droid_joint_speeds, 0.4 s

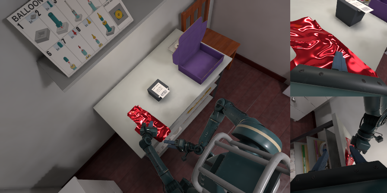R joints 46 28 -114 105 -49 -66 28, 394 10 6, 84 48 -25, 29 0 96, 68. L joints 23 -7 -14 74 35 -58 133, 573 -26 16, 47 -64 -60, -81 -59 0, 0. Torso joints 381. Base. Camera 162 118 1247, 43 -19 -88, -71 -67 -20

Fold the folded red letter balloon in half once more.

[0.07, 0.17, -0.04, 0.07, -0.14, 0.14, 0.10, 0.39, 0.00, 0.00, 0.00, 0.00, 0.00, 0.00, 0.00, 1.00, 0.000, 0.000, 0.000, 0.000]
